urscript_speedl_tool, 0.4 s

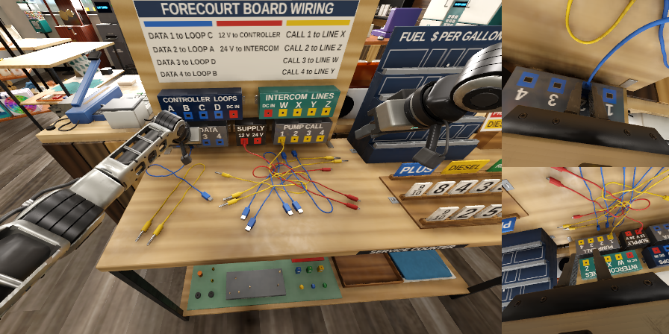R 272 229 364, -9 76 64, -99 0 -14, 28. L -224 402 564, -5 76 65, -100 -1 -7, 15. Base. Head -8 43. Camera 470, 0 68 74, 100 0 0

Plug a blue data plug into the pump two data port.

speedl(in_tool([0.000, 0.000, 0.000, 0.00, 0.00, 0.00]), a=5) # right
rq_move(190) # right
speedl(in_tool([0.013, 0.003, -0.016, 0.01, 0.04, 0.02]), a=5) # left
rq_move(254) # left
set_base([0.001, 0.000, -0.001])
set_head([0.00, 0.00])
